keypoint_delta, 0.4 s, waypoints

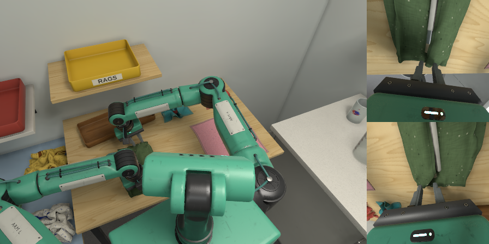R -204 873 666, 22 97 10, -90 24 -37, 28. L -138 880 448, 22 97 10, 89 -24 38, 24. Base. Camera 921, 0 74 67, 100 -1 0

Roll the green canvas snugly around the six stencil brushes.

R503519503502500499502501499 L499520500 B500500500
